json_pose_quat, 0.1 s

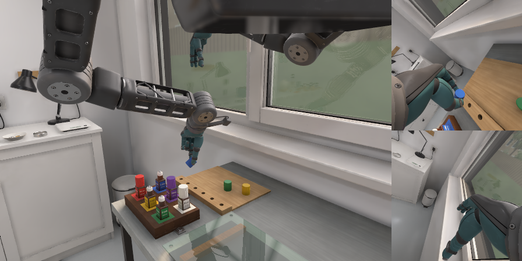R 672 -45 420, 0 0 -100, 100 1 0, 96, tips 15 -12 123, 21 106 124, 4 106 125, -13 107 122. L 464 42 107, 1 14 -99, -100 2 0, 10, tips 15 -28 124, 15 -63 125, 7 -44 67, -10 -40 59. Camera -325 234 432, 93 -25 -27, -26 -96 -3
{"right": {"position": [0.672, -0.045, 0.420], "rotation": [0.001, -0.704, -0.710, 0.001], "gripper": 0.096, "thumb": [0.015, -0.012, 0.123], "index": [0.021, 0.106, 0.124], "middle": [0.004, 0.106, 0.125], "ring": [-0.013, 0.107, 0.122]}, "left": {"position": [0.464, 0.042, 0.107], "rotation": [0.050, -0.700, 0.711, 0.047], "gripper": 0.010, "thumb": [0.015, -0.028, 0.124], "index": [0.015, -0.063, 0.125], "middle": [0.007, -0.044, 0.067], "ring": [-0.010, -0.040, 0.059]}}

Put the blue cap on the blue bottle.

{"right": {"position": [0.672, -0.045, 0.421], "rotation": [0.001, -0.705, -0.709, 0.001]}, "left": {"position": [0.453, 0.076, 0.126], "rotation": [-0.027, -0.802, 0.595, -0.046], "gripper": 0.000, "thumb": [0.016, -0.042, 0.120], "index": [0.017, -0.050, 0.121], "middle": [0.007, -0.044, 0.065], "ring": [-0.010, -0.041, 0.057]}}
